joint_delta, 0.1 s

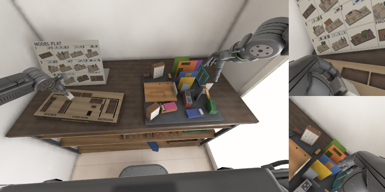R joints -10 132 5 123 92 -35 52, 476 -310 291, 0 0 -100, 100 0 0, 81, tips 13 -10 103, 18 89 104, 3 90 105, -11 90 102, -24 88 86. L joints 92 71 -108 97 57 -59 82, 545 426 117, 1 -15 -99, -75 -65 9, 26, tips 13 -19 104, 19 -57 105, 4 -57 105, -9 -36 47, -19 -35 42. Torso joints 705. Base. Camera 128 -4 588, 61 -4 -79, -6 -100 0

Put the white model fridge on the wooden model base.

L490491511423513469556485t500482495i499508498m500510496r500500500l500500500 B500500500
